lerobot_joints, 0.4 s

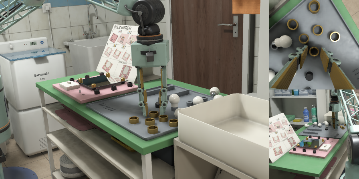R joints 65 63 47 0 70 -110, 475 -960 33, 0 0 -100, -71 70 0, 46. Torso joints 51. Base. Camera -164 -1891 430, 50 82 -27, 84 -53 -7
{"j1.pos": 65.1, "j2.pos": 63.3, "j3.pos": 46.8, "j4.pos": -0.1, "j5.pos": 69.9, "j6.pos": -110.4, "grip.pos": 26, "t1.pos": 50.6, "forward.pos": 0.0, "left.pos": 0.0, "turn_left.pos": 0.0}

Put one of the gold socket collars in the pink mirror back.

{"j1.pos": 65.1, "j2.pos": 63.3, "j3.pos": 46.7, "j4.pos": -0.1, "j5.pos": 69.9, "j6.pos": -110.4, "grip.pos": 14, "t1.pos": 50.6, "forward.pos": 0.0, "left.pos": -0.1, "turn_left.pos": 0.0}
